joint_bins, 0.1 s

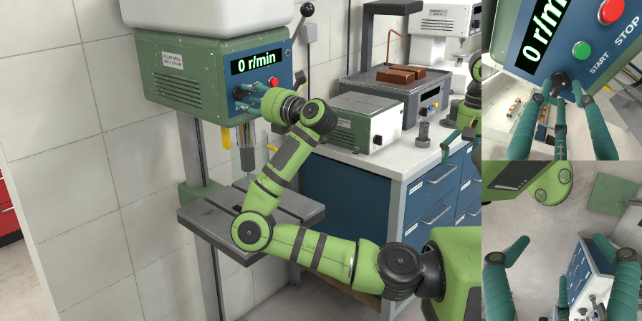R joints 156 13 -100 85 -26 102 -107, 287 1 251, 0 0 -100, 0 100 0, 102. L joints 117 76 -52 117 -148 104 9, 391 514 409, 71 71 1, 61 -61 -50, 38. Torso joints 618. Camera -647 438 727, 90 9 -43, 6 -100 -7

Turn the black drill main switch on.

128 128 128 128 128 128 128 255 131 128 133 136 137 135 129 96 128
